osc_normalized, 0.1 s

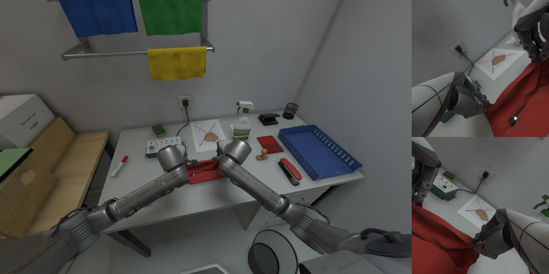R 604 -190 808, 11 0 -99, 99 0 11, 0, tips 17 43 135, 26 53 135, 4 53 136, -11 51 132. L 610 1 808, 9 -2 -100, -98 17 -9, 0, tips 18 -45 135, 30 -54 136, 4 -51 135, -12 -51 131. Base. Head -11 43. Camera 137 -17 1412, 71 -15 -68, -20 -98 0

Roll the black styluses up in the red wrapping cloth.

[-0.030, -0.001, 0.020, -0.006, 0.082, 0.001, 1.00, 0.000, 0.000, 0.000, 0.000, 0.000, 0.000, 0.000, 0.000, 0.000, 0.000, 0.000, 0.000, -0.036, -0.002, 0.022, 0.011, 0.063, 0.000, 1.00, 0.000, 0.000, 0.000, 0.000, 0.000, 0.000, 0.000, 0.000, 0.000, 0.000, 0.000, 0.000, 0.000, 0.000, 0.000, 0.000, 0.000]
